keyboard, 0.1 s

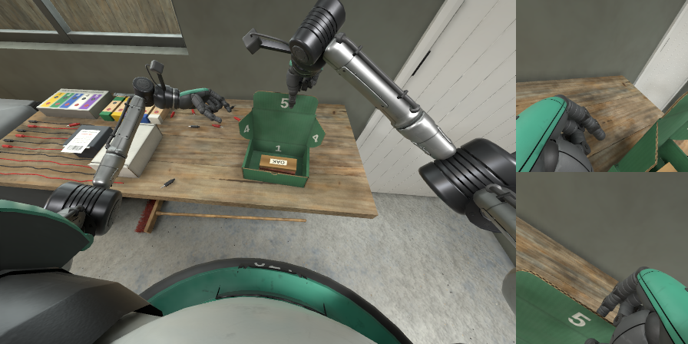R 93 276 435, 1 99 10, 19 -10 98, 14, tips 15 26 124, 15 67 125, 6 44 74, -10 41 66, -21 39 60. L -117 357 476, 78 50 -38, -43 0 -90, 27, tips 15 -18 124, 15 -76 125, 7 -44 74, -10 -40 66, -21 -39 59. Base. Head 8 53. Camera 528, -1 82 57, 100 1 0

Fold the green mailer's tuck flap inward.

-
